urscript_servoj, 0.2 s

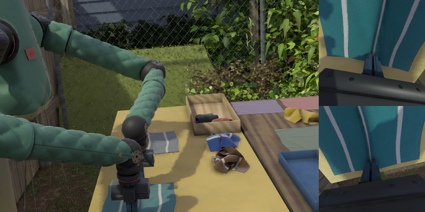R joints 58 76 -92 120 64 -66 -40, 530 -443 14, 0 0 -100, 100 0 0, 3. L joints 66 8 -101 102 63 -82 8, 531 -214 13, 0 1 -100, -100 0 0, 2. Torso joints 789. Base. Camera 711 -1589 679, -6 96 -27, 100 4 -8
servoj([1.0040, 1.3295, -1.6100, 2.0993, 1.1199, -1.1442, -0.6926]) # right
rq_move(249) # right
servoj([1.1504, 0.1381, -1.7595, 1.7805, 1.0977, -1.4376, 0.1441]) # left
rq_move(249) # left
set_torso([0.789])
set_base([0.000, 0.000, 0.0000])

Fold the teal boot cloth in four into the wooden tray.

servoj([1.0060, 1.3319, -1.6076, 2.1022, 1.1242, -1.1457, -0.6947]) # right
rq_move(248) # right
servoj([1.1525, 0.1392, -1.7577, 1.7837, 1.0991, -1.4400, 0.1450]) # left
rq_move(255) # left
set_base([0.000, 0.000, 0.0002])
